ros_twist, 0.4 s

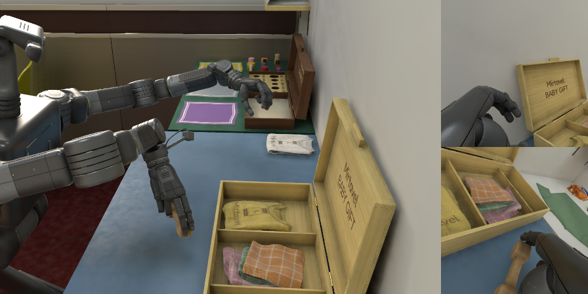R 476 -37 877, 6 4 -100, 52 -86 0, 96, tips 15 -13 123, 22 126 113, 3 125 121, -10 40 66, -21 39 60. L 679 318 1031, 22 -74 -63, -79 25 -57, 37, tips 15 -21 124, 24 -73 125, 6 -73 125, -10 -41 66, -21 -39 60. Base. Camera 671 -940 1561, -8 88 -47, 100 8 -1

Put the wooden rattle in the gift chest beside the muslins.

right_twist: {linear: {x: 0.006, y: -0.128, z: 0.029}, angular: {x: -0.03, y: 0.02, z: 0.50}}
right_gripper: {position: 0.096}
right_thumb: {thumb_x: 0.000, thumb_y: 0.000, thumb_z: 0.000}
right_index: {index_x: 0.000, index_y: 0.000, index_z: 0.000}
right_middle: {middle_x: 0.000, middle_y: 0.000, middle_z: 0.000}
right_ring: {ring_x: 0.000, ring_y: 0.000, ring_z: 0.000}
right_little: {little_x: 0.000, little_y: 0.000, little_z: 0.000}
left_twist: {linear: {x: 0.000, y: 0.000, z: 0.000}, angular: {x: 0.00, y: 0.00, z: 0.00}}
left_gripper: {position: 0.037}
left_thumb: {thumb_x: 0.000, thumb_y: 0.000, thumb_z: 0.000}
left_index: {index_x: 0.000, index_y: 0.000, index_z: 0.000}
left_middle: {middle_x: 0.000, middle_y: 0.000, middle_z: 0.000}
left_ring: {ring_x: 0.000, ring_y: 0.000, ring_z: 0.000}
left_little: {little_x: 0.000, little_y: 0.000, little_z: 0.000}
cmd_vel: {linear: {x: 0.000, y: 0.000}, angular: {z: 0.000}}
